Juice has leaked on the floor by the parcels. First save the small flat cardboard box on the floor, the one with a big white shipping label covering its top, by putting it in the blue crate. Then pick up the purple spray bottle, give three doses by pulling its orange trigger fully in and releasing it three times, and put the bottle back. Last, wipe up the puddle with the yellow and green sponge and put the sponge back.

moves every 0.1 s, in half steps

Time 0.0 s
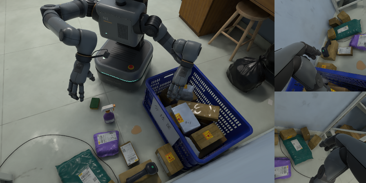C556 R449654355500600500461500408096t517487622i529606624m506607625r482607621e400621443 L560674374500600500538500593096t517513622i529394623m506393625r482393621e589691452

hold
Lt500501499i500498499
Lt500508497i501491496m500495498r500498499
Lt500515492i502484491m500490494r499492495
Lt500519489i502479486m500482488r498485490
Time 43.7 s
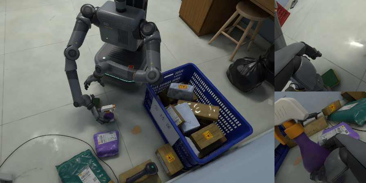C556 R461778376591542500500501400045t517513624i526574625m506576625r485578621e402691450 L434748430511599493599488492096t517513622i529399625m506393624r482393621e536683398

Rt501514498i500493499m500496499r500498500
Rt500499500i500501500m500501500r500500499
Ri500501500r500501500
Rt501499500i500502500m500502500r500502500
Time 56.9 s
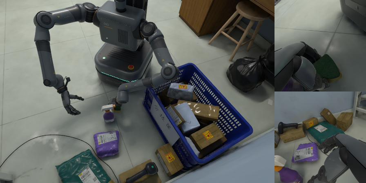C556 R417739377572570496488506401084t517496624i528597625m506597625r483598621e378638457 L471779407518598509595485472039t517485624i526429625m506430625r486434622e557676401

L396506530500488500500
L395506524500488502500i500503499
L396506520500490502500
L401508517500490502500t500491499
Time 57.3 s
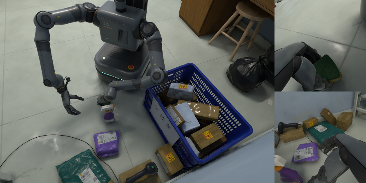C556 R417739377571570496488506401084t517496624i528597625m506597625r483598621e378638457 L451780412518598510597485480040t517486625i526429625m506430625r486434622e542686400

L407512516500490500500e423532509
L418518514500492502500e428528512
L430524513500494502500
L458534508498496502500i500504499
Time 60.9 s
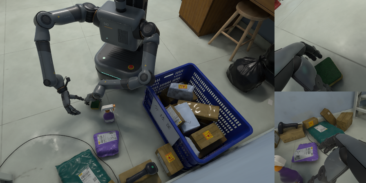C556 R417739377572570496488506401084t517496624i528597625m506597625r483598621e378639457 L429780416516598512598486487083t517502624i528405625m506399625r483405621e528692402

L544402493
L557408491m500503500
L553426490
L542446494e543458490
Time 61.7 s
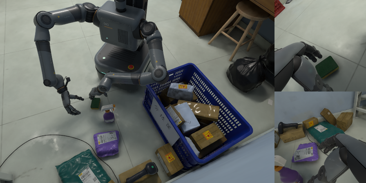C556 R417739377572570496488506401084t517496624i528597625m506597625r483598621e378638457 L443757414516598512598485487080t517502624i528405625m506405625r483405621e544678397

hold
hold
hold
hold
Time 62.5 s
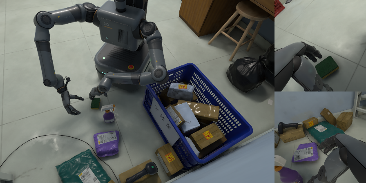C556 R417739377572570496488506401084t517496624i528597625m506597625r483598621e378638457 L443757414516598512598485487080t517502624i528405625m506405625r483405621e544678397

hold
hold
hold
hold
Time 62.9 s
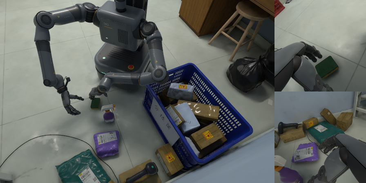C556 R417739377572570496488506401084t517496624i528597625m506597625r483598621e378638457 L443757414516598512598485487080t517502624i528405625m506405625r483405621e544678397

hold
hold
hold
hold
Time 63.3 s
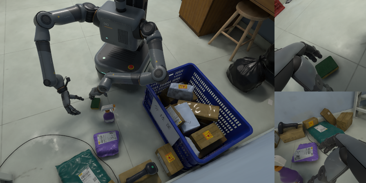C556 R417739377572570496488506401084t517496624i528597625m506597625r483598621e378638457 L443757414516598512598485487080t517502624i528405625m506405625r483405621e544678397

done
